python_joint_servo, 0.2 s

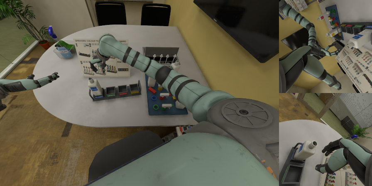R joints 64 21 -36 79 78 -87 27, 573 12 244, 1 1 -100, 64 76 1, 38, tips 13 14 104, 20 64 105, 5 64 106. L joints 29 72 -19 111 133 -41 -114, 516 225 341, 87 -35 -34, 37 93 0, 81, tips 13 10 103, 18 -89 104, 3 -90 105. Torso joints 284. Base. Head -24 53. Camera 104 -27 649, 49 -25 -84, -40 -92 4
right.servo_j([1.120, 0.360, -0.637, 1.373, 1.358, -1.525, 0.464])
right.gripper.move(0.038)
right.move_thumb(0.013, 0.014, 0.104)
right.move_index(0.020, 0.064, 0.105)
right.move_middle(0.005, 0.064, 0.106)
left.servo_j([0.508, 1.250, -0.340, 1.936, 2.319, -0.724, -1.984])
left.gripper.move(0.081)
left.move_thumb(0.013, 0.010, 0.103)
left.move_index(0.018, -0.089, 0.104)
left.move_middle(0.003, -0.090, 0.105)
torso.move(0.284)
base.move(0.000, 0.000, 0.000)
head.move(-0.414, 0.918)

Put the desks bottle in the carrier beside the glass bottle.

right.servo_j([1.027, 0.494, -0.596, 1.520, 1.380, -1.572, 0.545])
right.move_index(0.020, 0.065, 0.105)
left.servo_j([0.505, 1.251, -0.337, 1.935, 2.321, -0.725, -1.985])
